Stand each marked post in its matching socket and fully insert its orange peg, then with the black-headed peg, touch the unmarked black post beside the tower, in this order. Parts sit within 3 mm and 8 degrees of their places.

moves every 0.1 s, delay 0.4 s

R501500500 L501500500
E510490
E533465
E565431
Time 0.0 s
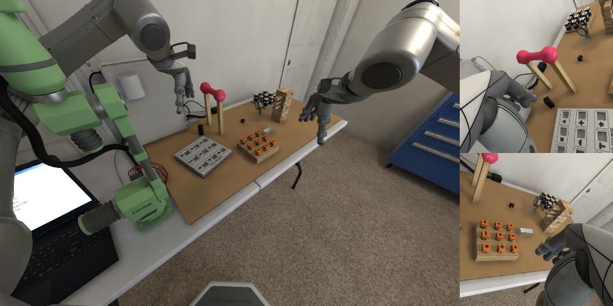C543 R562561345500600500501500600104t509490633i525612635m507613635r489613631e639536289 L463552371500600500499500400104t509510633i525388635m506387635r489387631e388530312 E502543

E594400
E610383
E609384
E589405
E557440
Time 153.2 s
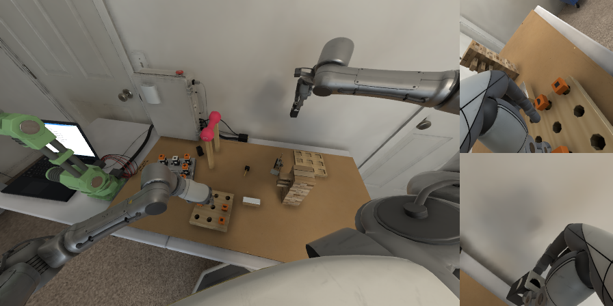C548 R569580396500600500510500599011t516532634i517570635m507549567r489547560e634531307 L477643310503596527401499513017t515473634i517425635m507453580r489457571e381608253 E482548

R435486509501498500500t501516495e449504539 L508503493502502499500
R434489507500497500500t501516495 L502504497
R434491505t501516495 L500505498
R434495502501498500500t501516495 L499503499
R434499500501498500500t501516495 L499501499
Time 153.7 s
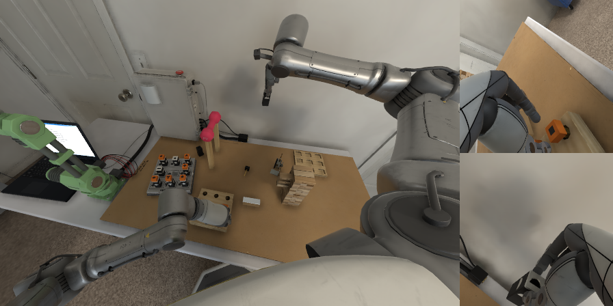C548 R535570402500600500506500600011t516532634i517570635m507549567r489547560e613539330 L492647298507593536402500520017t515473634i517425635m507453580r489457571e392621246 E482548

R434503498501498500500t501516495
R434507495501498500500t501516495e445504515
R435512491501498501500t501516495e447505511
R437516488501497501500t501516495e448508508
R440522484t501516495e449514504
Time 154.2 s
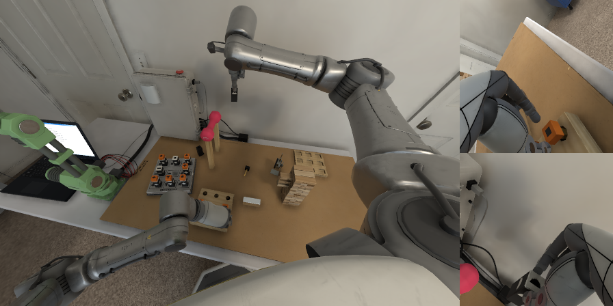C548 R501568404500600499503501600011t516532634i517570635m507549567r489547560e584540345 L493648298507593536402500521017t515473634i517425635m507453580r489457571e393621245 E482548

R443526481501498501500t501516495e452516501
R447532477t501516495e457518498
R451535474501498500500t501516495
R456539471500498500500t501516495
R460541470t501516495
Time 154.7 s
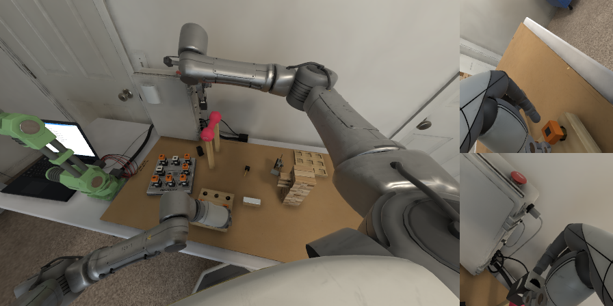C548 R468577398500600500499500600011t516532634i517570635m507549567r489547560e556543350 L493648298507593536402500521017t515473634i517425635m507453580r489457571e393621245 E482548

R465544468500499501500t501516495
R469547466t501516495e474528489
R474549466501499501500t501516495e477529488
R476551466t501516495e478528487 L501499499501500500500
R480553467500499501500t501516495
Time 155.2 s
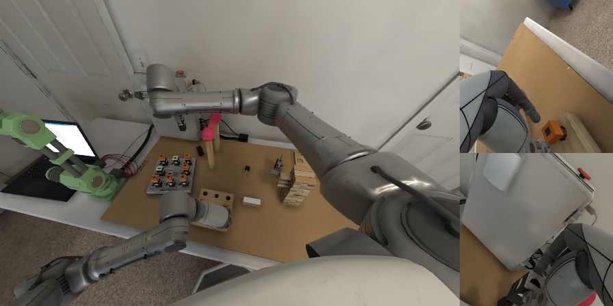C548 R443597384501600500496500600011t516532634i517570635m507549567r489547560e535554347 L493648298507593536402500521017t515473634i517425635m507453580r489457571e393621245 E482548

R485554469t501516495
R490552475t501516495
R493549481t501516495
R497539489t501516495e493518489
R500527495t501516495e496511493
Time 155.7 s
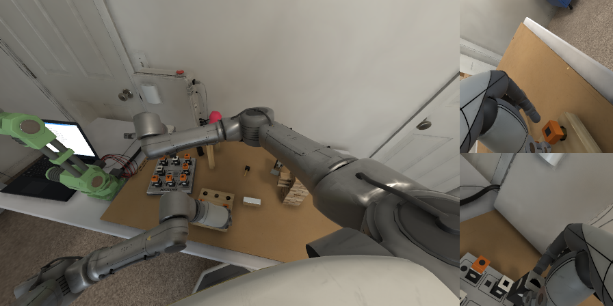C548 R430625367500600500495500600011t516532634i517570635m507549567r489547560e523569341 L493648298507593537402500521017t515473634i517425635m507453580r489457571e393622245 E482548

R502514499t501516495
Rt501516495
Rt501516495
Rt501516495
Rt501516495
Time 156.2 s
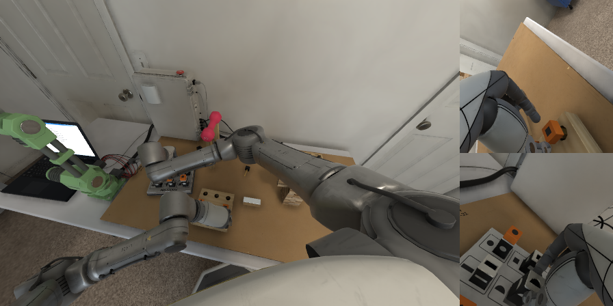C548 R428646360500600500495500600011t516532634i517570635m507549567r489547560e518582334 L493648298508593537402500521017t515473634i517425635m507453580r489457571e393622245 E482548

Rt501516495
Rt501516495
R502498500t501516495 L502500499
Rt500516495
R502499500t500516495
Rt500516495
Rt500516495
R501500499t500516495 L502502500
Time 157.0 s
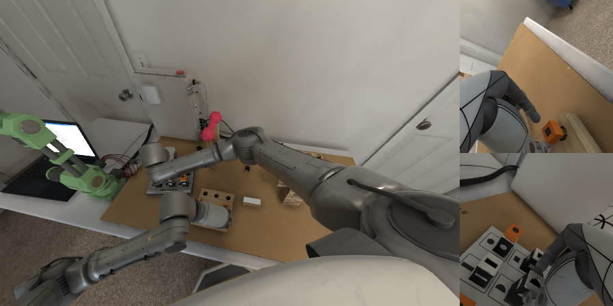C548 R428646360499600500495500600011t516532634i517570635m507549567r489547560e519583334 L493648298508593537402500521017t515473634i517425635m507453580r489457571e393622245 E482548

R502503500500501499500t500516495 L503506500
R502505500500502499500t500516495 L503510500
R501506500t500516495 L502511499
R501506499t500516495 L501510499
R501507499t500516495 L501507499
R501507499t500516495
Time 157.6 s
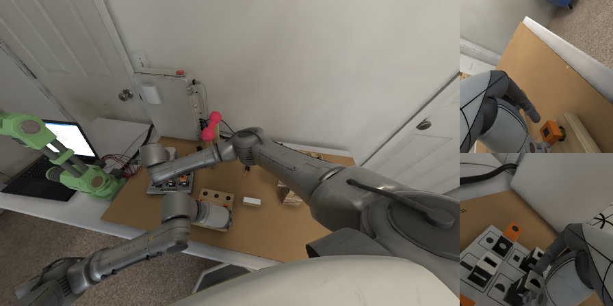C548 R428648361500600500496500600011t516532634i517570635m507549567r489547560e519583333 L493650298508593537402500521017t515473634i517425635m507453580r489457571e394622245 E482548

R501506499t500516495 L501501499
R501504499t500516495
Rt500516495
Rt500516495
Rt500516495
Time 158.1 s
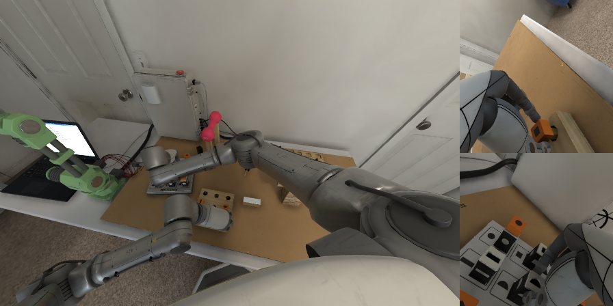C548 R428652361501600500496500600011t516532634i517570635m507549567r489547560e518586332 L494654298508593537402500521017t515473634i517425635m507453580r489457571e394623243 E482548

Rt500516495
Rt500509498i501491498 Lt500498500i499503500
Rt500501500i500499500 L501500500t501496500i500505500
R501499499t500499500i500501500 L501501500i500505500
R501498499 Lt500497500i500505500
Rt500499500i500501500 L501500499t500497500i500505500
R501497500 Lt500496499i501505498r500500499
R501493500t500499500i500501500 L501499499t501489497i502511496m500500497r500500497
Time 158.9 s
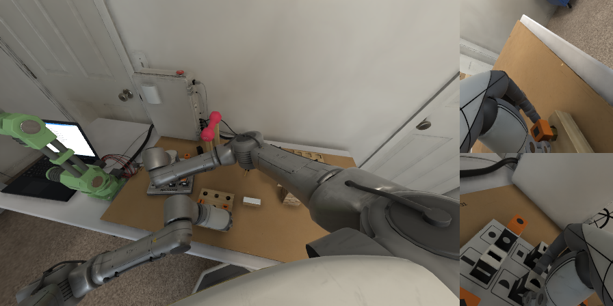C548 R428652361500600500496500600012t515531634i517570635m507549567r489547560e518586332 L494654298507593537402500521014t515471634i516428635m507453580r489457571e394623243 E482548

R501486499 Lt502482494i503517494r500500497
R501474499 L501494499t501482495m500500497r500500497
R502460500t500499500m500500501r500499501e502479511 L501484499t501483495m500500497r500500497
R502448502i500501500m500499506r500498505e502471514 L501476500t501483495m500500497r500500497
R503440505t500498500m500498508r500497507 L501473500t501483495m500500497r500500497
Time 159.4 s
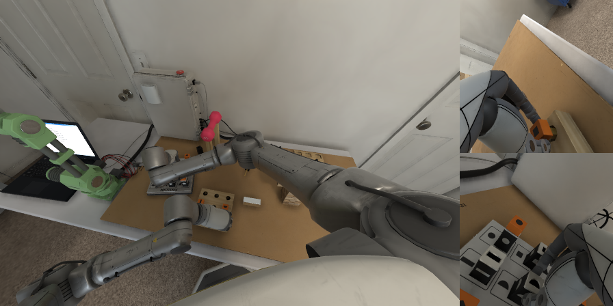C548 R428651361500600500496500600015t515529634i517572635m507549568r489547560e518586332 L494655298508593537402500521010t515469634i517432635m507453579r489457570e394623243 E482548

R504436508i500501500m500498508r500498507 L498475504499499500500t501483495m500500497r500499497
R506435512r500499505e503466512 L492478512499497500500t501483495m500500497r500499497
R508436516r500500504e504463512 L485482523500497500500t501483495m500500497r500499497e490486513
R509438518m500500502e504464510 L476484536500496500500t501483495m500500497r500499498e485481515
R510440522e505465509 L469486546500495500500t502483495m500500497e481475517
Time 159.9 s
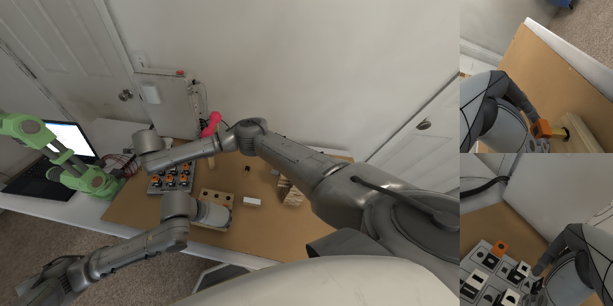C548 R429630362500600500496500600016t515528634i517574635m507547573r489544565e520575338 L494646298508593537402500521009t516468634i517432635m507452574r489456565e394621247 E482548

R511443526m500501502e506466507 L464487551500495500500t502483495m500499498r500498499e480472517
R512449527e506470505 L462489552500495500500t502483495e482473516
R513459525e506476504 L462490552501495501500t502483495e485474516
R511472520 L461491553501496501500t502483495e489475516
R508487515 L461492553501496500500t502483495
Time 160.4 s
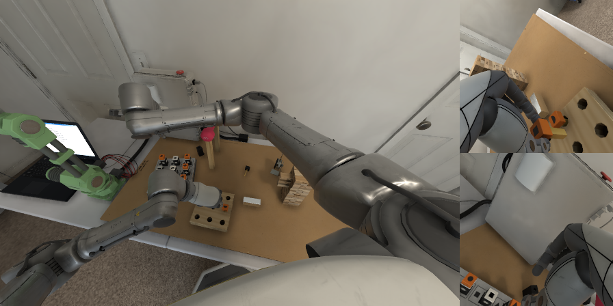C548 R432597371500600500496500600017t515527634i517574635m507546579r489544571e523557344 L483637313505593537401500514009t516468634i517432635m507452569r489455561e387612254 E482548

R505496509 L460494552501496500500t502483495
L459496551501496500500t502483495
L458497549500496501500t502483495
L458497548500496501500t502483495
L459498545501496501500t502483495
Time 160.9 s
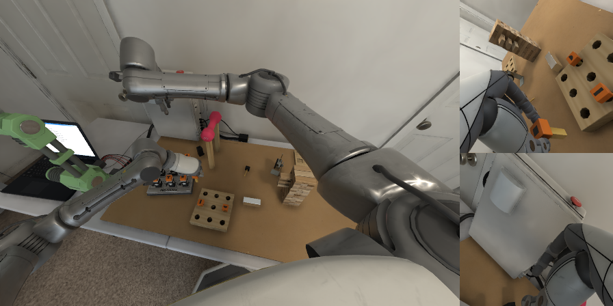C548 R437579383500600500496500600017t515527634i517574635m507547580r489544571e526546345 L462632341503593537400500506010t516468634i517432635m507451568r489453560e380599262 E482548

L462500540501497500500t502483495
L469501530501497501500t502483495
L478502519t502483495
L488504509501498501500
L496509503
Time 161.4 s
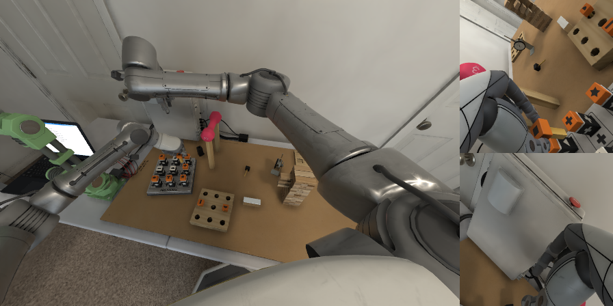C548 R438579384500600500496500600017t515527634i517574635m507547580r489544571e526545345 L439631367500593537400500500010t516468634i517432635m507451568r489453560e380589271 E482548

L500511500
hold
hold
hold
hold
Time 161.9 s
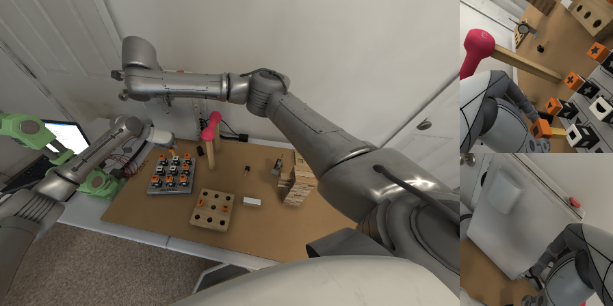C548 R438579383500600500496500600017t515527634i517574635m507547580r489544571e526545345 L428634377499593538400500496010t516468634i517432635m507451568r489453560e382587275 E482548

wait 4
R502499498 L502502498500497500500
L502505498500494500500
L502506498
L502505499
L502507499
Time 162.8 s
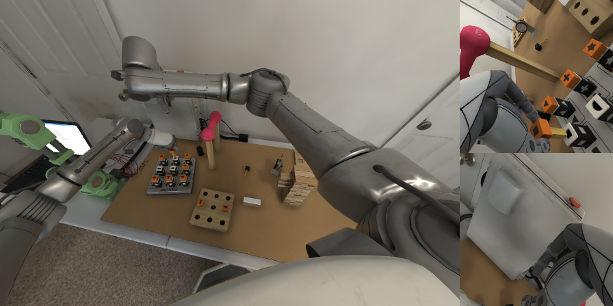C548 R438579383500600500496500600017t515527634i517574635m507547580r489544571e526545345 L428636377498593538400500496010t516468634i517432635m507451568r489453560e383588275 E482548

L501510499
L501513499
R501499499 L501515499
L502514499
L501512499
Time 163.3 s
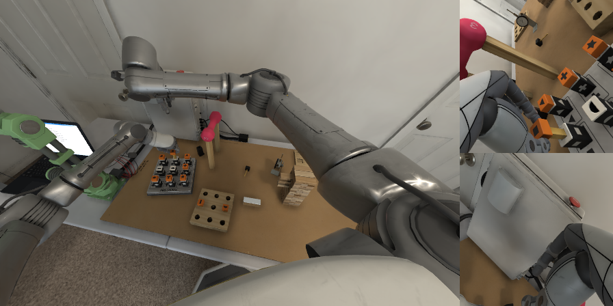C548 R438579383500600500496500600017t515527634i517574635m507547580r489544571e527546345 L428639376496593537400500491010t516468634i517432635m507451568r489453560e383590274 E482548

L501508499
L501505499
hold
hold
hold
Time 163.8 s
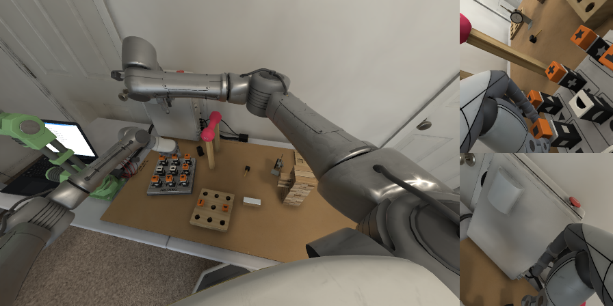C548 R438579383500600500496500600017t515527634i517574635m507547580r489544571e527546345 L428647376496593537400500491010t516468634i517432635m507451568r489453560e385593273 E482548

Lt502487496i501512496
L501500499t501495499i501504499
Lt500501500i501500500
L502499499i500499500
Lt500501500
L501496499i500499500
L501486499t500502500i500497500
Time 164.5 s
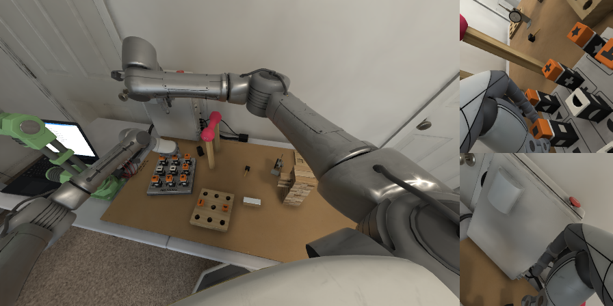C548 R438579383500600500496500600017t515527634i517574635m507547580r489544571e526546346 L428648376496593538400500491010t516468634i517432635m507451568r489453560e385594273 E482548

L501477499
L503478496499500500500m500500501
L506484492497501500500t500501500i500499500m500501505r500502505
L513488482495503500500i500499500m500501506r500503507
L520488472494505500500t500501500i499498500m500500506r500503507
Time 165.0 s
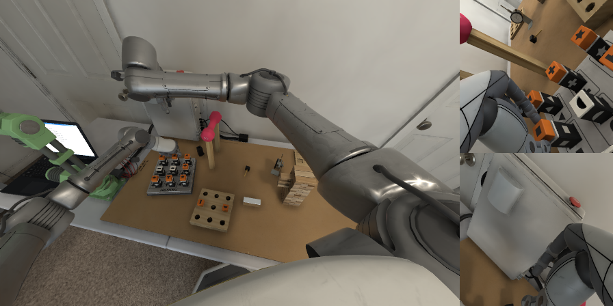C548 R438579383500600500496500600017t515527634i517574635m507547580r489544571e527546345 L428645376496593538400500491015t515471634i517429635m507451568r489453560e385593273 E482548

L528490460492506500500m500500506r500501505
L533493452491507500500m499501505r500500504
L536497449490507500500
L536499448490507500500m500500502
L537502448490507500500
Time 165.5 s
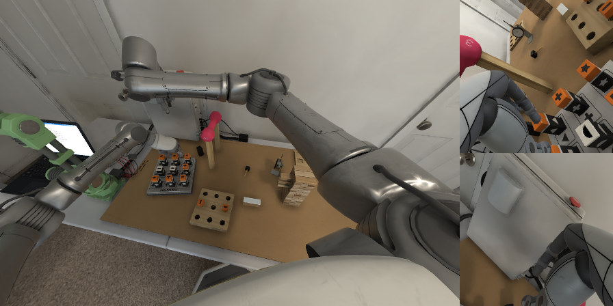C548 R438579383500600500496500600017t515527634i517574635m507547580r489544571e527546345 L434637367498595531400499496017t515472634i517426635m507452575r489457568e382590272 E482548

L537505448490507500500
L537508449490507500500
L536510450490507501500
L531513457491507501500
L524516466493506501500
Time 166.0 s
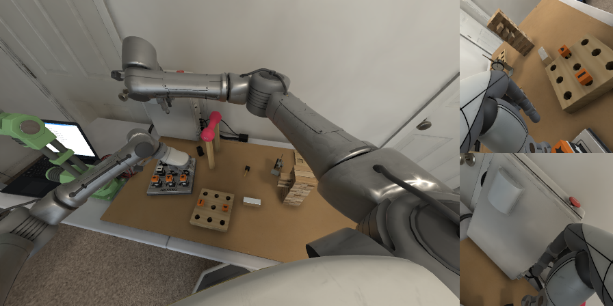C548 R438579383500600500496500600017t515527634i517574635m507547580r489544571e526546345 L453637340500599516400499508017t515473634i516425635m507453580r489456571e379593267 E482548

L516515479495503500500
L508512489
L503509496
L501507498
hold
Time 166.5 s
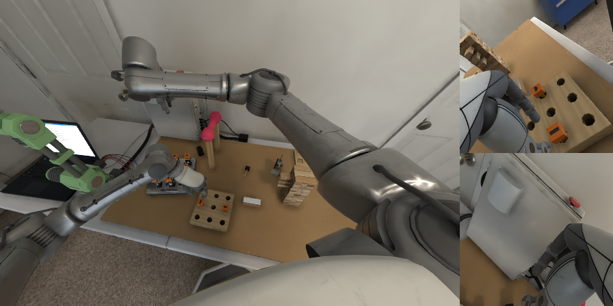C548 R438579383500600500496500600017t515527634i517574635m507547580r489544571e526546346 L468644318500600501402499519017t515473634i516425635m507453580r489456571e382599265 E482548

hold
hold
L501505501500501500500
L501511501
L501513500
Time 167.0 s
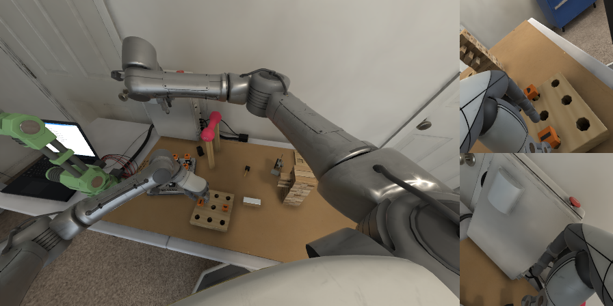C548 R438579383500600500496500600017t515527634i517574635m507547580r489544571e526546346 L469648317500600500402500519017t515473634i516425635m507453580r489456571e384602264 E482548

L501511500
L501508500
L501505499
hold
hold
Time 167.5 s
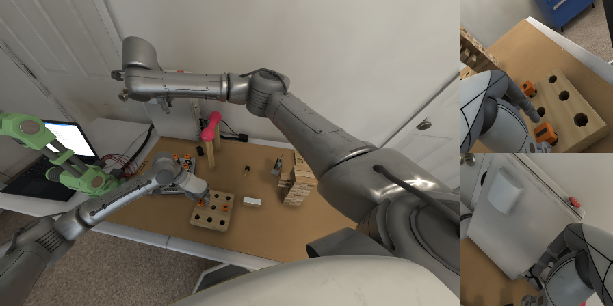C548 R438579383500600500496500600017t515527634i517574635m507547580r489544571e526546345 L469652317500600500402500520017t515473634i516425635m507453580r489456571e385603264 E482548

hold
L501500499t500498500i500502500
Lt501496500i500504500
L501501499
Li500504500
Lt500498500i500504500
L501497500t500497500i500504500
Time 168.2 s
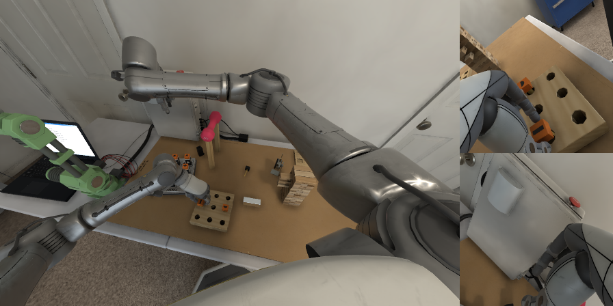C548 R438579383500600500496500600017t515527634i517574635m507547580r489544571e526546346 L470654317500600500402500520017t515472634i516425635m507453580r489456571e385604263 E482548

L501488500t500499500
L500479499t500492498i501509497m500500498r500500498
L500473499t501485496i502515495m500500496r500500497
L500471500500499500500t502482494i503516494r500500497
L498475502500495500500t502481494i503516495m500500497r500500497
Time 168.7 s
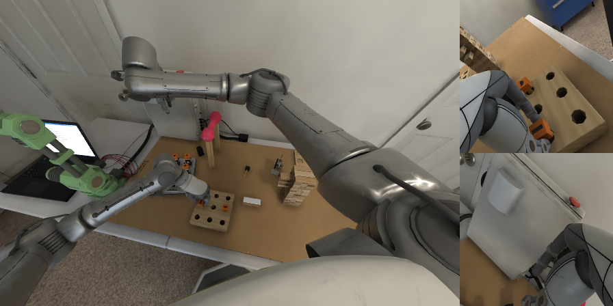C548 R438579383500600500496500600017t515527634i517574635m507547580r489544571e526546346 L470654318500600500402500520011t515469634i516430636m507453580r489456571e386604263 E482548

L494480505500490501500t501482495m500500497r500500497
L487481510500483500500t501483495i502517495m500500497r500500497
L480481515499477500500t501483495m500500497r500499497
L474483520500473500500t501483495m500500497r500499497
L471485522500472500500t501483495m500500497r500499497
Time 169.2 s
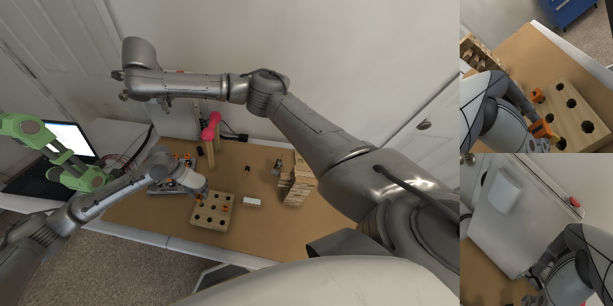C548 R438579383500600500496500600017t515527634i517574635m507547580r489544571e526546346 L469642318500600500402500517009t516467634i517432635m507453576r489456567e382599265 E482548

L468487524500471500500t502483495m500500497
L467489525500470500500t501483495m500499497r500499498
L467491525501470500500t501483495i503517494
L466493526501470501500t501483495r500499499
L466495526501471501500t501483495
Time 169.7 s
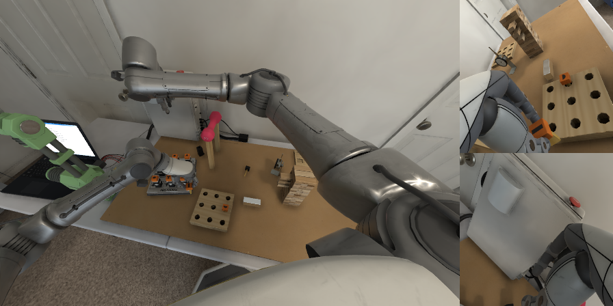C548 R438579383500600500496500600017t515527634i517574635m507547580r489544571e526546346 L458633327500600499403500476009t516467634i517432635m507453571r489455562e376596259 E482548

L466496526501471501500t501483495
L466497526500470501500t501482495
L467498526500470501500t501482495
L468500525501470501500t501482495
L468502524501471502500t501482494
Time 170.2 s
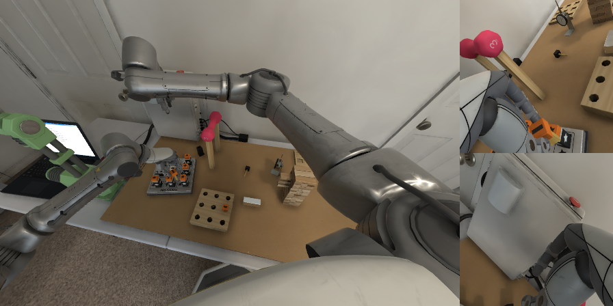C548 R438579383500600500496500600017t515527634i517574635m507547580r489544571e526546346 L439628340501600499429500429009t516467634i517432635m507452568r489454560e372597253 E482548

L472505521501473502500t501482494
L478506518501476501500t501482494
L485508512501482501500t501483494
L491509507500488501500t501483495
L497512503t501483495
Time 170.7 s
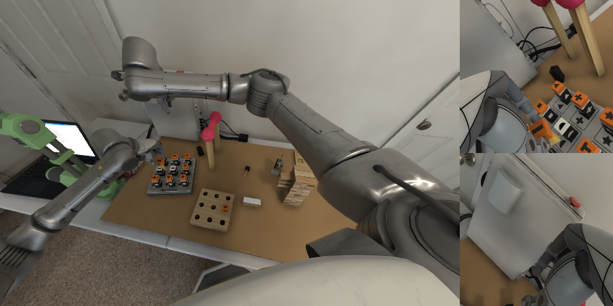C548 R438579383500600500496500600017t515527634i517574635m507547580r489544571e527546346 L420628354501600499476500403009t516468634i517432635m507452568r489454560e375600253 E482548

L500515501t501482495
L501510499t501482495
Lt502482495
Lt502482495
Lt502482494
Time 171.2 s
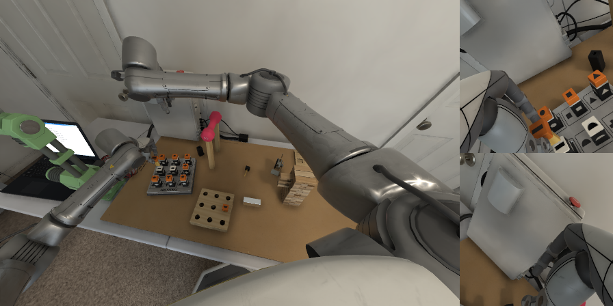C548 R438579383500600500496500600017t515527634i517574635m507547580r489544571e526546346 L412633360501600500504500400009t516468634i517432635m507452568r489454560e380604255 E482548

L501500499501499501500t502482494
L500502499502498501500t502482494
L499504499502497501500t502483495
L499505499t502483495
L501506499t502483495
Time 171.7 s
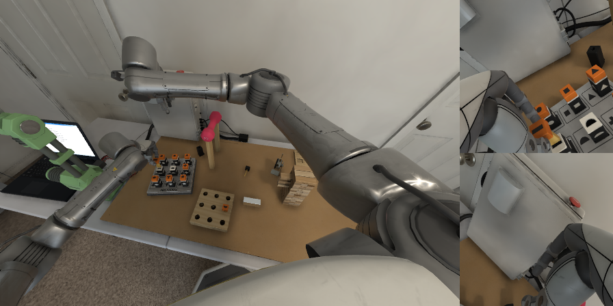C548 R438579383500600500496500600017t515527634i517574635m507547580r489544571e526546346 L412636360500600500504500400009t516467634i517432635m507452568r489454560e381606254 E482548

L502508499t502482495
L501510499t502482495
L501512499t502482495
L501514500t502482494
L501514500t502482494
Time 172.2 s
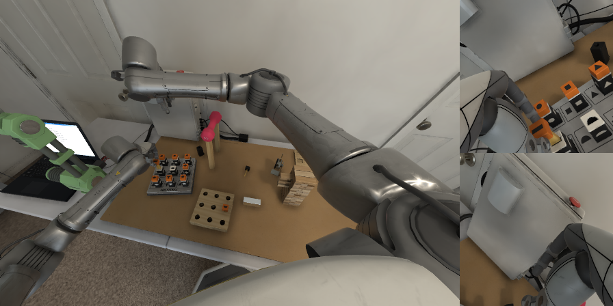C548 R438579383500600500496500600017t515527634i517574635m507547580r489544571e526546346 L412639360499600502507502400009t516467634i517432635m507452568r489454560e382608253 E482548

L501512499t502482494
L501508499t502483495
L501505499t502482495
L501502499t502482495
Lt502482495
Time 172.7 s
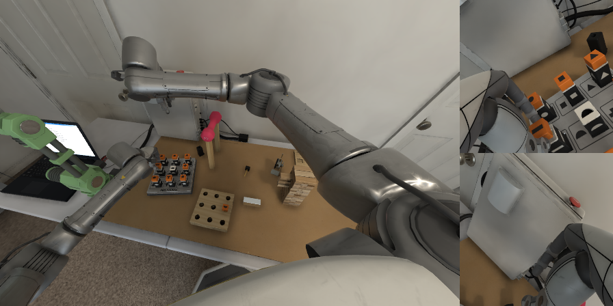C548 R438579383500600500496500600017t515527634i517574635m507547580r489544571e526546346 L411646360499600502507502400009t516467634i517432635m507452568r489454560e383610251 E482548

Lt502482494
Lt502482494
Lt501487496i501512496
Lt500495499i500504499
L501499500t500500501i500499500
Lt500501500
L501499499
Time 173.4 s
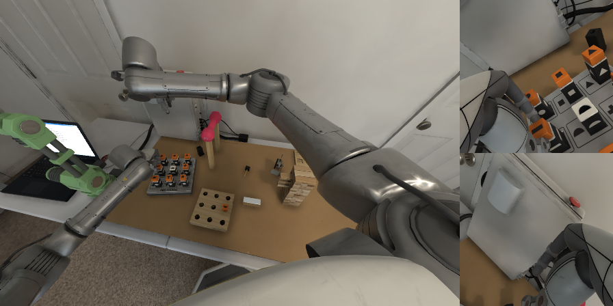C548 R438579384500600500496500600017t515527634i517574635m507547580r489544571e526546346 L411648360499600502507502400009t516468634i517432635m507452568r489454560e384611251 E482548

L501498499t500500499i500499500
L501495499t500502500i501497500
L502486499t499503500i500496500
L502478499i500498500
L502480499500502500500m500501505r500502504
L504488498500505500500i500499500m500501506r500501506
L507492496500512500500i499499500m499500506r500501506
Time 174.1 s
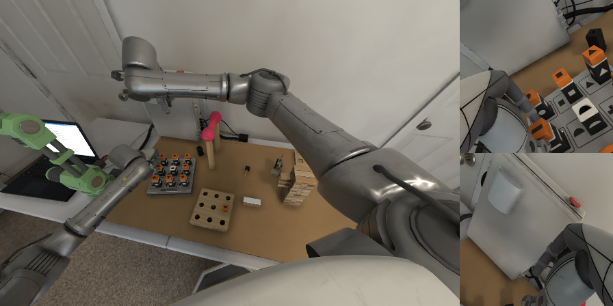C548 R438579383500600500496500600017t515527634i517574635m507547580r489544571e526546346 L411647359499600502507502400013t515470634i517429635m507452568r489454560e384611251 E482548

L512493493500519500500m499500507r500501506
L517493490500525500500m500500502r500501505
L522493487499530500500m500500502
L525493485499532500500m500500502
L527494484499533499500
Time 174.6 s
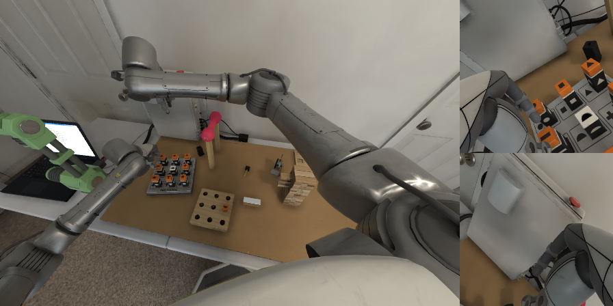C548 R438579383500600500496500600017t515527634i517574635m507547580r489544571e526546346 L413640359499600502499502400017t515473634i517426635m507453574r489455566e381608251 E482548

L529496484499533499500m500500502
L530496484500533499500m500500502
L531497483500533499500
L530498482499533500500
L530498482499533500500
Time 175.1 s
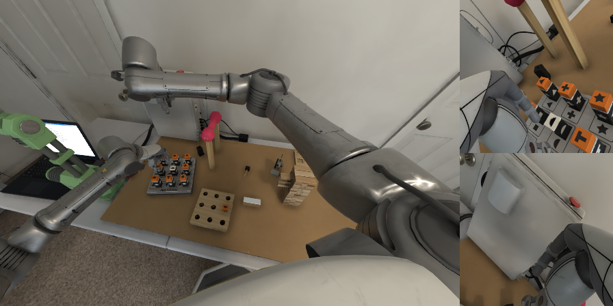C548 R438579383500600500496500600017t515527634i517574635m507547580r489544571e527546346 L424637353500600502449501414017t515473634i516425635m507453578r489456571e373598252 E482548

L532498482499533499500
L532499482499533499500
L532500482499533500500
L532500482499533501500
L533500482499532500500
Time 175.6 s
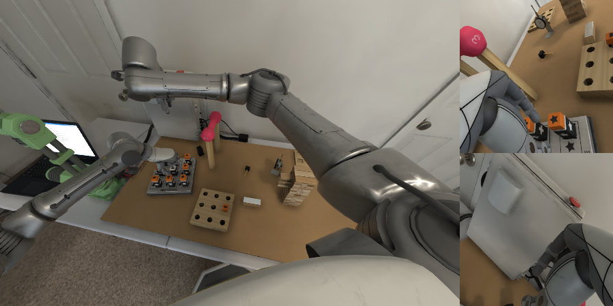C548 R438579383500600500496500600017t515527634i517574635m507547580r489544571e527546346 L439636344500600502409501458017t515473634i516425635m507453580r489456571e372591259 E482548

L533500482499532500500
L532501481499533500500
L532501482499533501500
L532502482499533501500
L532502482499532501500
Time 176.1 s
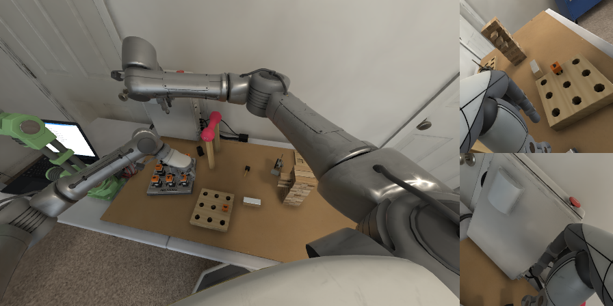C548 R438579383500600500496500600017t515527634i517574635m507547580r489544571e526546345 L456637335501600501401500516017t515473634i516425635m507453580r489456571e380588272 E482548

L532503482500532500500
L531504482500532500500
L530504482500532501500
L529504483500532501500e540494522
R501499499 L529506483500532500500e538484523
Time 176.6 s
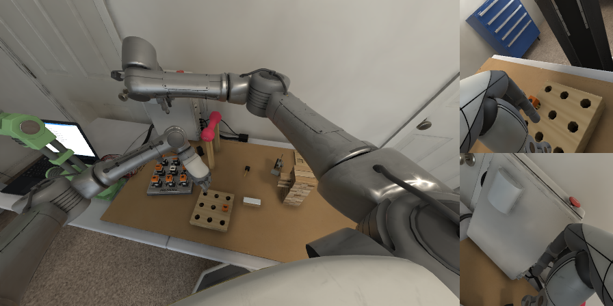C548 R438579383500600500496500600017t515527634i517574635m507547580r489544571e526546345 L472638326500600500427500569017t515473634i516425635m507453580r489456571e395587286 E482548

L527507484500532500500e538476524
L524508485500530500500e538470524
L518508488500525500500e532475518
L512507492500519500500e525487510
L507507495500511500500
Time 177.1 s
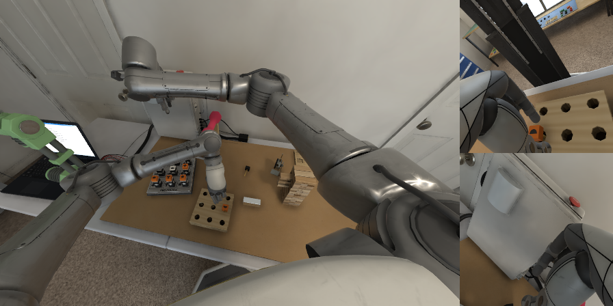C548 R438579383500600500496500600017t515527634i517574635m507547580r489544571e526546345 L487641317500600500478500598017t515473634i516425635m507453580r489456571e414584297 E482548

L504507496500504500500
L502507498
L501506499
hold
L500501498
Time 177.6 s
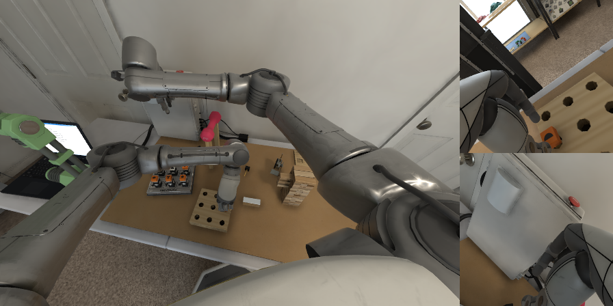C548 R438579383500600500496500600017t515527634i517574635m507547580r489544571e526546345 L496646313500600500519500598017t515473634i516425635m507453580r489456571e428575305 E482548

hold
hold
hold
hold
hold
